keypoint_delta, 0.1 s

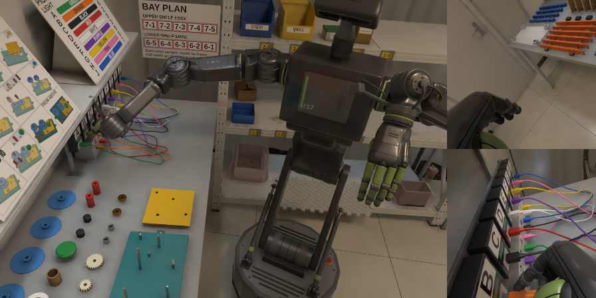R -432 753 1073, -76 62 18, 32 13 94, 0, tips 9 38 123, 16 59 126, 7 46 62, -10 43 56, -22 42 51. L 355 516 597, 0 100 0, 44 0 90, 96, tips 15 12 123, 21 -106 124, 4 -106 125, -13 -107 122, -28 -104 102. Base. Camera 889, 3 60 80, 100 -6 0

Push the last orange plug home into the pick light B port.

R496501499499500500499500500t510523490i505471487m500500500r500500500l500500500 L500500500500500499500501499 B500500500
